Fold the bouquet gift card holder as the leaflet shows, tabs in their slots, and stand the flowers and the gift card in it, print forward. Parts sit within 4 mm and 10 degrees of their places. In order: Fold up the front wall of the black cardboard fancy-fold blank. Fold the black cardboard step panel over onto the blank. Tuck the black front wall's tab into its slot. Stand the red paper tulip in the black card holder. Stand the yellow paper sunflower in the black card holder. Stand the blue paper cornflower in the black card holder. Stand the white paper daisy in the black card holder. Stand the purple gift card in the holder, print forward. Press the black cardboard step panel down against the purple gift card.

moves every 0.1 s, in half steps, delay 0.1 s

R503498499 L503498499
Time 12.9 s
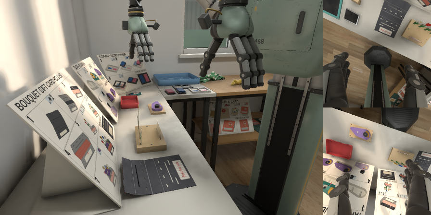C520 R475513445500600500550500413126t500425645i523574647m500574647r477574647e523422501 L537519360501600500449501586126t500576645i523426647m500426647r477426647e589428309

Ri500503499r500503499
Ri500511495r500511495
Ri500517491r500517491
Ri500519489r500519489
Ri500514491r500514491
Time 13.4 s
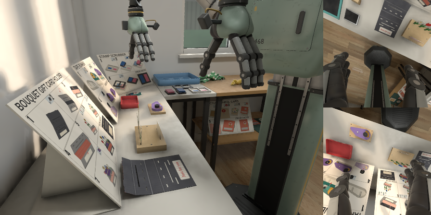C520 R475513444500600500550500413126t500425645i523588640m500574647r477588640e523422501 L537519360501600500449501586126t500576645i523426647m500426647r477426647e589428309

Ri500512491r500512491
Ri500509493r500509493
hold
Ri500504497r500504497
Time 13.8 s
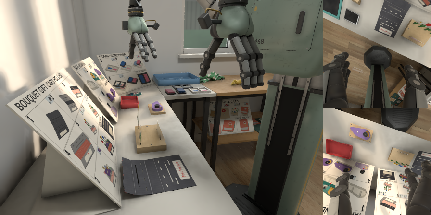C520 R475513444500600500550500413126t500424645i523601630m500574647r477601630e523422501 L537519360501600500449501586126t500576645i523426647m500426647r477426647e589428309

R504496500t500504500m500496500
R504494500t500505500m500495500
hold
Rt500504500m500496500
Rt500504500m500496500
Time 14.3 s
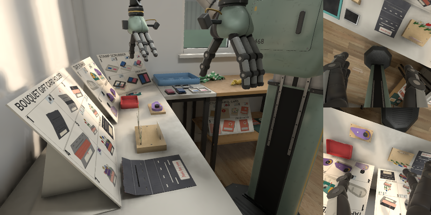C520 R476512445500600500550500413118t500431645i523603629m500566647r477603629e524422501 L537519360501600500449501586126t500576645i523426647m500426647r477426647e589428309

Rt500504500m500496500
R503498499m500496500
Rt500503500m500496500
Rm500496500
R505496498t500503500m500496500
Rt500503499m500496499
Rt500503499m500496499
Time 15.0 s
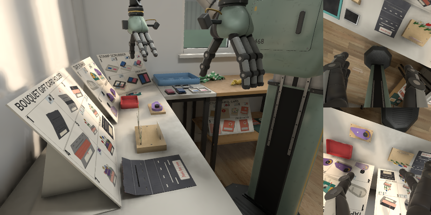C520 R476512444500600500550500413107t500436645i523603629m500560647r477603629e524422501 L537519360501600500449501586126t500576645i523426647m500426647r477426647e589428309

Rt500503500m500496500
Rt500503500m500495500
Rt500504500m500494500
Rt500504500
Rt500504500m500495500
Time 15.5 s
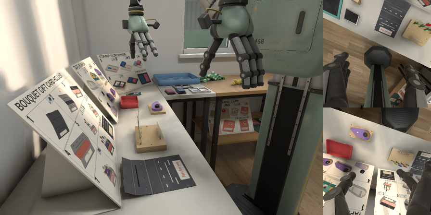C520 R476512444500600500550500413095t500440645i523603629m500552646r477603629e524422501 L537519360501600500449501586126t500576645i523426647m500426647r477426647e589428309

Rt500504500m500494500
Rt500504500m500494500
Rt500504500m500495500
Rt500505500m500495500 Lt500497502i500502501m500502501r500502501
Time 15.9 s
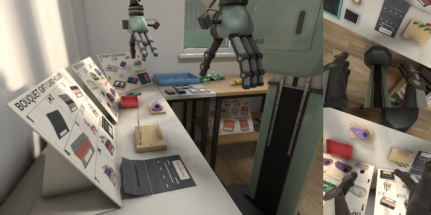C520 R476512444500600500550500413085t500444645i523603629m500546646r477603629e524422501 L537519360501600500449501586126t500576645i523426647m500426647r477426647e589428309

Rt500505500m500495500 Lt500472509i500508504m500508504r500508504
Rt500505500m500495500 Lt500438510i500530509m500530509r500530509
Rt500505500m500495500 Lt500409497i500553509m500553509r500553509
Rt500505500m500495500 Lt500407480i500554505m500554505r500554505
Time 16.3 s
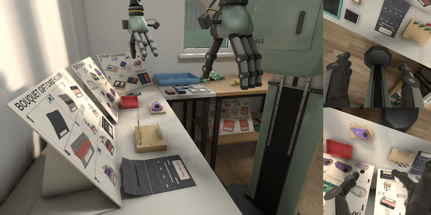C520 R476512444500600500550500413075t500449645i523603629m500541646r477603629e524422501 L537519360501600500449501586086t500545655i523441653m500441653r477441653e589428309

Rt500505500m500495500 Li500537501m500537501r500537501
Rt500504500m500495500 Lt500462480
Rt500504500m500495500 Lt500487492
Rt500504500m500495500 Lt500494495i500507495m500520494r500507495
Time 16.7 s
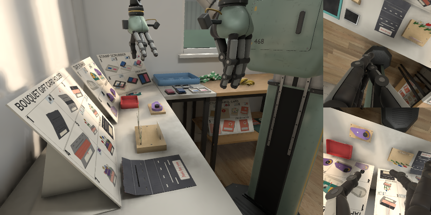C520 R476512444500600500550500413065t500453645i523603629m500536646r477603629e524422501 L537519360501600500449501586000t500480644i523486656m500470658r477486656e589428309

Rt500505500m500495500 Lt500504499i500508480m500523479r500508480
Rt500505500m500495500 Lt500514499i500507462m500520461r500507462
Rt500505500m500495500 Lt500517499i500497461m500513456r500497461
Rt500505500m500495500 Lt500516501i500492474m500514462r500492474
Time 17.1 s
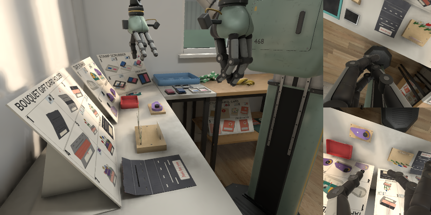C520 R476512444500600500550500413055t500458645i523603629m500530646r477603629e524422501 L537519360501600500449501586000t500485641i523499629m500473643r477499629e589428309

Rt500505500m500495500 Lt500508500m500508477
Rt500505500m500495500 Lt500507501i500495497r500495497
Rt500505500m500495500 Lt500504501i500497497m500500497r500497497
Rt500505500m500495500 Li500498497r500498497
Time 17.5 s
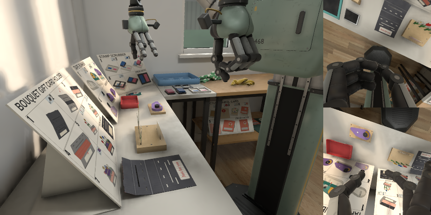C520 R476512444500600500550500413044t500463645i523603629m500525646r477603629e524422501 L537519360501600500449501586000t500499643i523490611m500487611r477490611e589428309

Rt500505500m500495500 Lt500501501
Rt500505500m500495500
Rt500505500m500495500 Lm500501500
Rt500505500m500495500 B500500501
